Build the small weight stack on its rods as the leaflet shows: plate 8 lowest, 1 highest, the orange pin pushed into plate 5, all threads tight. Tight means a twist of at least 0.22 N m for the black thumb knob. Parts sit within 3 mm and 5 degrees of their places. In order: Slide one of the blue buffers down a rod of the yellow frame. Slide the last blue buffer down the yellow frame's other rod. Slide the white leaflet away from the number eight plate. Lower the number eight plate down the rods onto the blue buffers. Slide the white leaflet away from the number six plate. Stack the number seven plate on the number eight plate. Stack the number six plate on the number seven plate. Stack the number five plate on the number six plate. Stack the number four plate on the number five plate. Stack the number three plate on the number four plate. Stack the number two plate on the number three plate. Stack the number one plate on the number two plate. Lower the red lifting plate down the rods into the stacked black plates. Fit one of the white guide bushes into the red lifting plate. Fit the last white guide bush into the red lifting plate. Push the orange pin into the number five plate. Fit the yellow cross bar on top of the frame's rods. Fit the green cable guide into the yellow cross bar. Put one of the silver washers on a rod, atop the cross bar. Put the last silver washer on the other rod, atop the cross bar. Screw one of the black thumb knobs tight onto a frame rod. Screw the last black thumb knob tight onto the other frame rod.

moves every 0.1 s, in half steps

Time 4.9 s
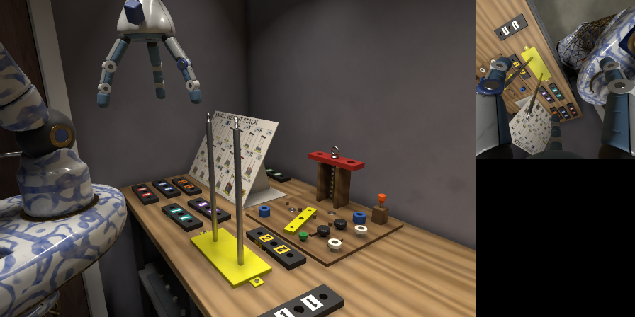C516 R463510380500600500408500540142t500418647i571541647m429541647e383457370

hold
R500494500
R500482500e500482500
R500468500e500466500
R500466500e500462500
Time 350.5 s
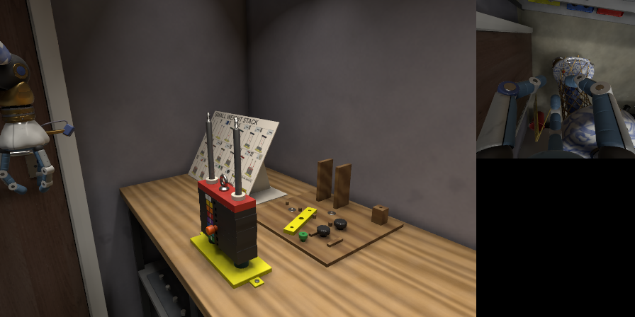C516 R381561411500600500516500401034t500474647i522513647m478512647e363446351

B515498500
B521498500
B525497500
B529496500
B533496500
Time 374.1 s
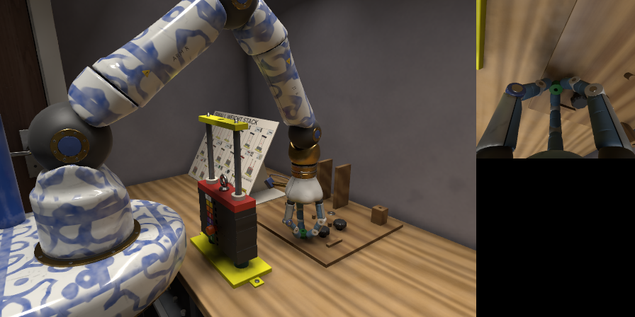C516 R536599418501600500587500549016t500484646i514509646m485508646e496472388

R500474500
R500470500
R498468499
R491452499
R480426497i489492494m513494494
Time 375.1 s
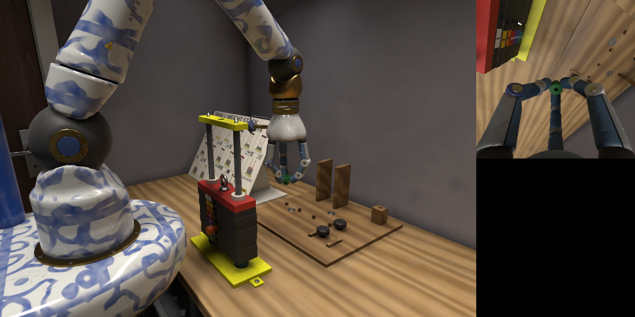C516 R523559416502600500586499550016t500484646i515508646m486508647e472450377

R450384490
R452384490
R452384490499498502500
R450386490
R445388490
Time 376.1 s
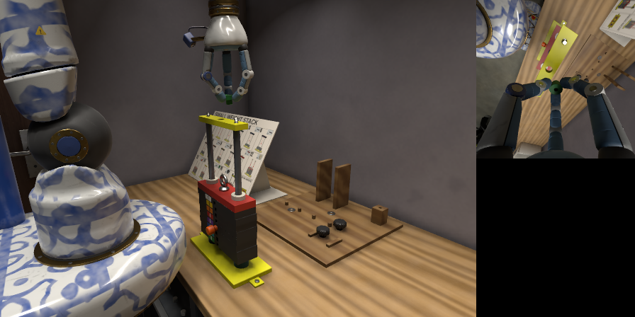C516 R492514409502600500585499553016t500484646i515508646m486508646e429440360

R465516493
R483512497
R494506499
hold
hold
hold
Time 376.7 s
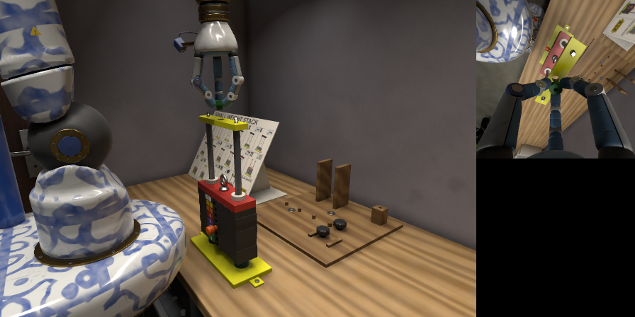C516 R488516408501600500585499553016t500484646i515508646m486508646e425440358

R500504500504500498500
R498510499507500492500
R498514496508500486500
R498514496509500485500e460506489
R497512498509498489500
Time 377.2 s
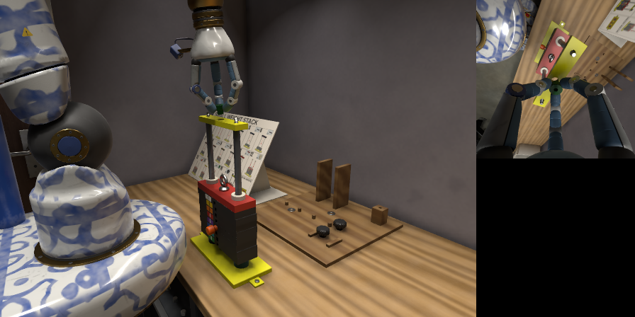C516 R488519408509599506584490553016t500484646i515508646m486508646e419441356

R498510499507498492500
R501508498503500495500
R500506500
R500506500
R500506500
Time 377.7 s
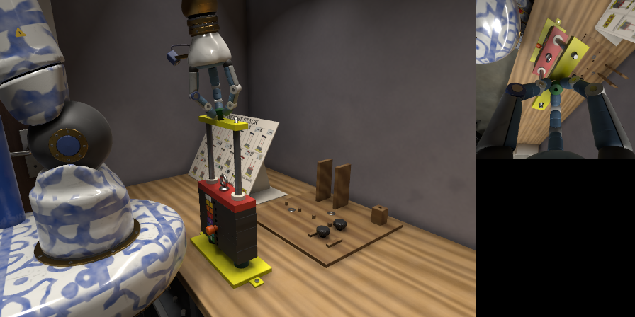C516 R488521408513599508584485553016t500484646i515508646m486508646e417442355

R498502499
R497502498
R497502498
R497502498
R498500499496500507500
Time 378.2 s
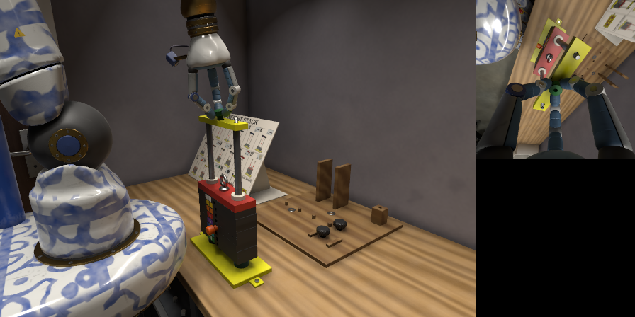C516 R488521408513599509584485553016t500484646i514508646m485508646e416442355

R502500501493500512500
R505502503491500515500
R503502502491500515500
R503502502493500512500
R503504502494500510500
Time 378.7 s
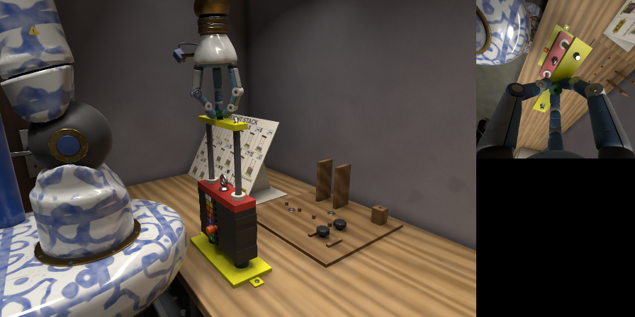C516 R488522408501600501585499553016t500484646i514508646m485508646e425440359

R503506502t500510495i490492495m513495494
hold
R499502502
hold
R500502500
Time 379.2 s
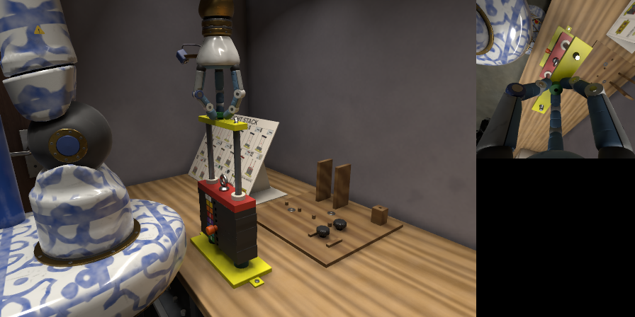C516 R489522408498600500585501553016t500485646i515508646m486508646e427440360

hold
Rt500507497i491494496m509495496
Rt500502499i497498499m503498499
Rt500499500i501500500m499500500
Rt500499500i501501500m499501500
Rt500499500i502501500m498501500
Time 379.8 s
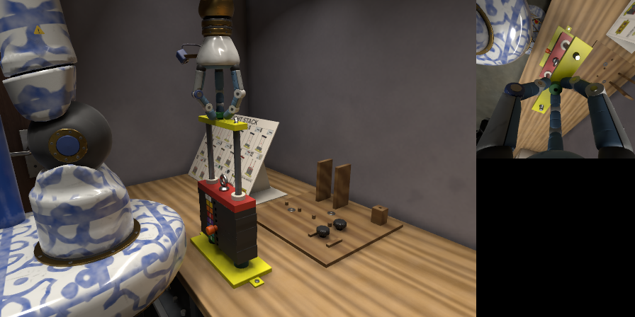C516 R488522408499600500585501553019t500482647i515509646m484509646e427440360

Rt500498499i502501500m498502500
Rt500494499i506503500m495504500
Rt500494500i507504501m493505501
Ri508505501m492505501
Rm493504501
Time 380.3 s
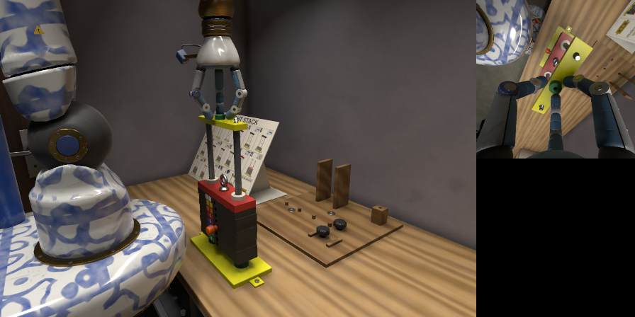C516 R488522408498600500585501553031t500476646i521512646m479512646e427440360

Ri505503501m494503501
Rt500499500i504502501
Rm497502502
Ri502501501
Rm498501502
Ri498499501m501499501
Rt500492503i505503503m494503503
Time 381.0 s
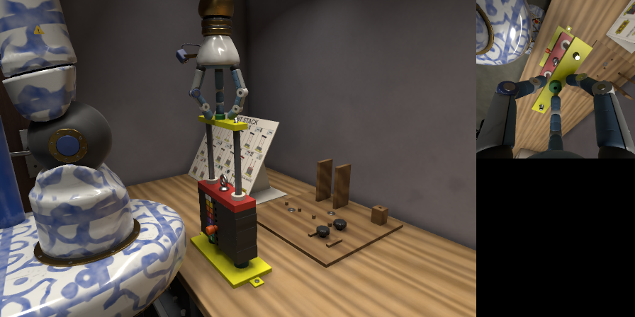C516 R488522408499600500585501553037t500475646i524514647m477513647e427440360

Rt500477505i520512505m478512505
Rt500459503i534520503m464521503
Rt500457498i543525498m460523499
Rt500468495i531517495m465519496
Rt500483496
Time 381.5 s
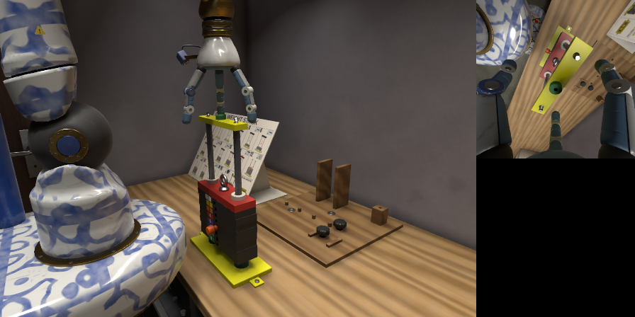C516 R489523408498600500585502553139t500422648i568539648m433538648e427440360

hold
hold
hold
R502486504t500506500i498499500m502499500
R508472510500498500500t500513500i493496500m507496500
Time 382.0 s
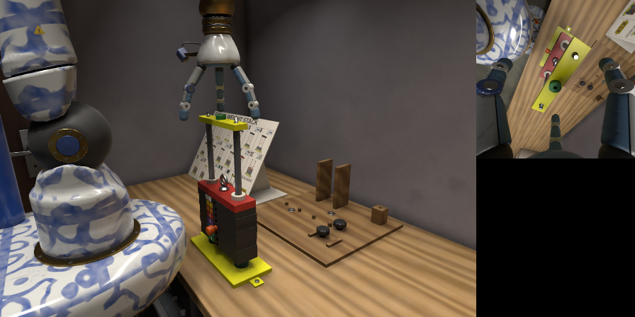C516 R489521409498600500585501553142t500422647i569540647m431540647e428440360

R526462527500492500500t500512500i490495500m510495500
R545460549500488500500t500509499i491495499m509495499
R563480569500484500500t500506499i491495499m509495499
R572502579500482500500t500504500i491495500m509495500
R564514572500482500500t500504500i490494500m510494500
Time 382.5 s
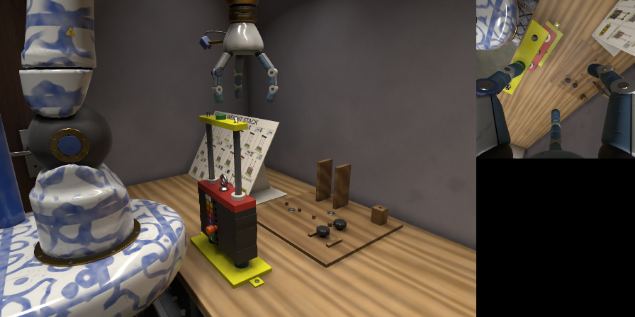C516 R503515424498600499577503564110t500436646i554531647m446531647e444440367

R552518557501486498500t500506500i489494500m510494500
R534516537502490497500t500507500i490494500m510494500
R520512524501492498500t500508500i490494500m510494500
R510504511501496498500t500508500i490494496m510494497
Rt500508500i490494492m510494492
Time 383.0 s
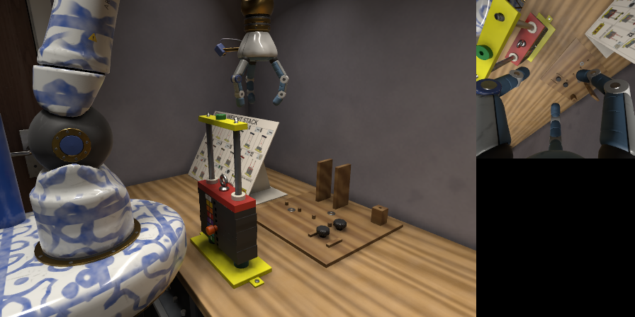C516 R510518432499600499572502569077t500447646i537521644m462522645e456443373

R500500500t500508500i490494488m511494488
Rt500510497i490494490m511494489
Rt500512493i490494494m510494494
Rt500512490i497498498m503498498
R502500501t500512489i497498499m503498499
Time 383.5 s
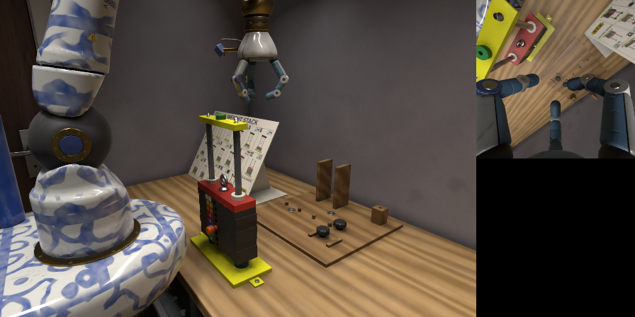C516 R510518432499600499572501569045t500465638i524514633m476514633e456443373

R509510508502498501500t500510493i497499499m503499499
R524528522503492502500t500507497i497499500
R540550538505486503500t500500502i497499499m503499499
R552572553507482504500t500500501i491495495m509494495e565534544
R560598562509480505500t500498499i500499500m500499500e573546561
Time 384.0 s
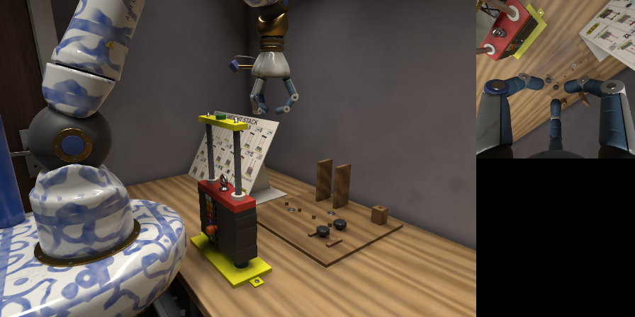C516 R519531441495600503564501577030t500472634i518511630m482510630e466448380

R563620566508476502500t500504498i502501501e577560570
R564642567505472499500t500503499m496503503e575574576
R558656563503472495500i502501501e568586581
R548660555501472494500t500501500e554592580
R538658544498470492500e540594576
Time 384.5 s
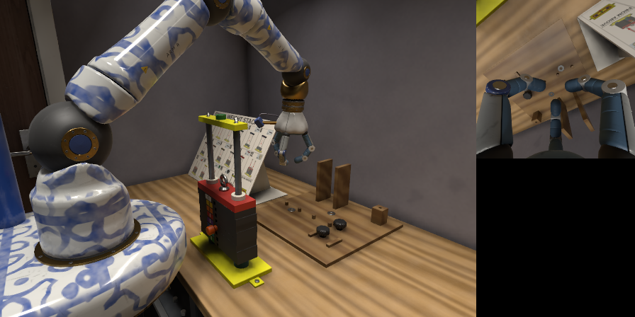C516 R533570457494600503543500590033t500475633i521512632m479513633e486469400

R529646534497472489500e527588568
R518624525499476490500e514574553
R510596515498480492500e508558540
R506564509500486493500e502538527
R502532504500492496500e499516513
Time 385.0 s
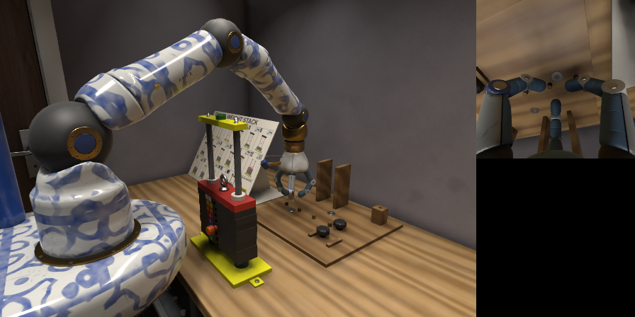C516 R537596462499600500527500596033t500475633i521512632m479513633e490488414

Re501504503
hold
hold
hold
R500512500
R497524501
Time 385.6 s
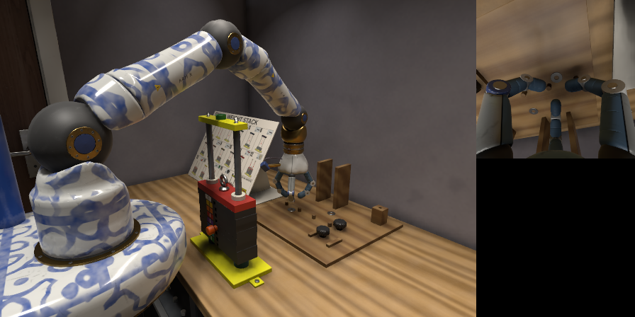C516 R537598462500600500525500597033t500475633i521512632m479513633e491489414

R496538502
R496544502
R497538501
R497524501
R500512500
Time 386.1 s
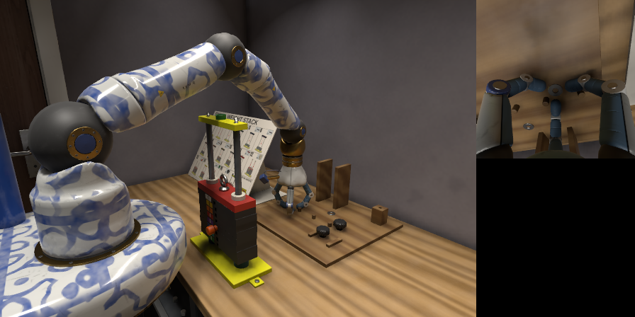C516 R536607463500600500526500597033t500475632i521512632m479512632e492494416

hold
R500506500498502499500
Rm499500501
R498506499500500500500i501501501
hold
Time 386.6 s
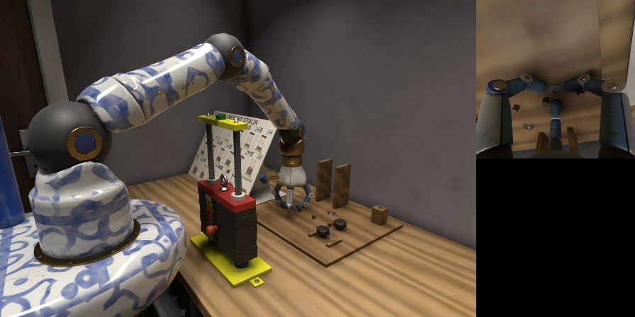C516 R536607463501600500526500597033t500475632i521512632m479512632e492495416

Ri501502502
Rt500502501i499500501m501499501
Rt500504501i497498501m504498501
Ri496498501
Rt500504500m504498500
Ri496498500m504498500
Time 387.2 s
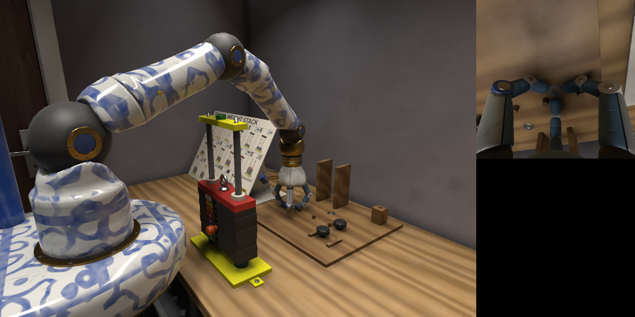C516 R536607463500600500526500597024t500480632i517510632m483510632e492494416

Rt500503500i496498500m504498500
Rt500503501m504498501
Rt500503501i497498501m503498501
Rt500499500i500500501m500499500
Rt500501499i497498498m503498498
Rt500502498i496498497m504497497
R501502498m504498498
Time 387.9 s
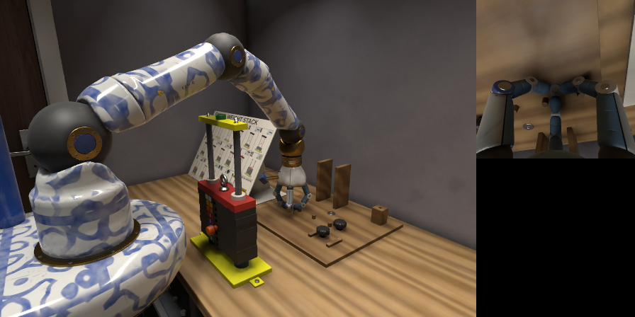C516 R536607463500600500526500597018t500482632i515508632m486508632e492494416

R501498498t500502499
R501492498
R501486498
R500482500
R500482500
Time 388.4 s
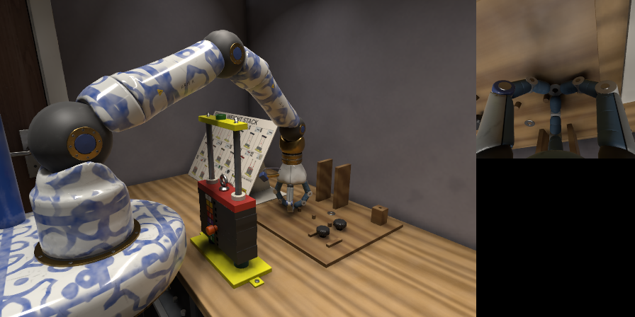C516 R536604463500600500526500597018t500482632i515508632m486508632e491493416

R500482500
R500480500
R498472499
R493462496
R481440486500496500500
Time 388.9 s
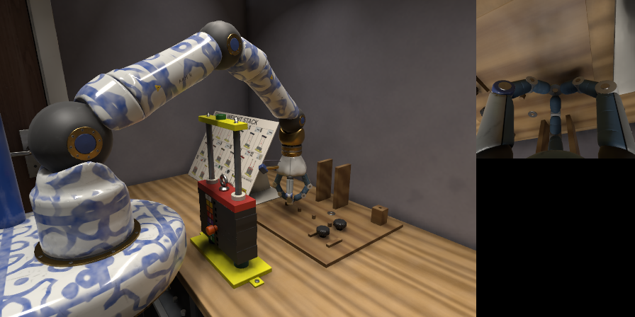C516 R536598462500600500526500597018t500482632i515508632m486508632e490488414

R466416475500494500500
R452400464499492502500
R443394456499490502500
R439392454499490502500
R438394453499490502500
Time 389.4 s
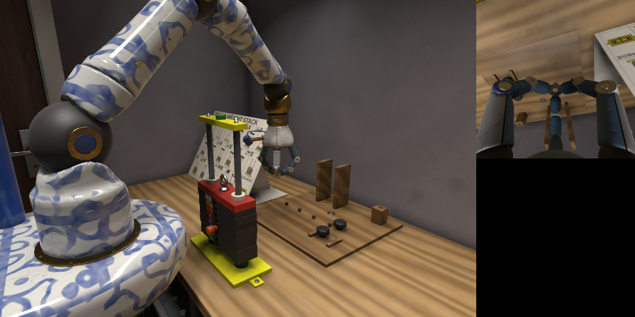C516 R523572453501600501518499598018t500482632i515508632m486508632e477464402

R438396455498490503500
R438392455496488502500
R436392454496488502500
R438396453499490502500
R436398452499490502500
